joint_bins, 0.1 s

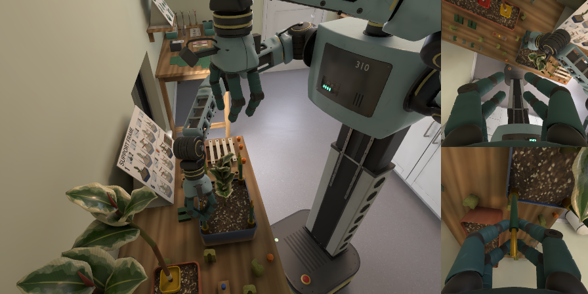R joints 76 19 -98 64 -84 56 51, 565 -29 204, 6 34 -94, -99 17 0, 7, tips 18 -13 130, 19 11 131, -19 5 128, -19 -6 128. L joints 132 11 -108 66 -49 99 -38, 484 40 595, 0 0 -100, 0 -100 0, 30, tips 19 23 131, 19 -23 131, -19 -23 131, -19 23 131. Torso joints 824. Base. Camera 676 389 834, -31 -69 -65, -89 45 -6

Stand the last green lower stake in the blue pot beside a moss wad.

127 128 128 127 128 127 127 0 128 128 128 128 128 128 128 128 128 128 128 128 128 128 128 128 128 128 128 68 128 128 128 128 128 128 128 128 128 128 128 128 128 128 128 128
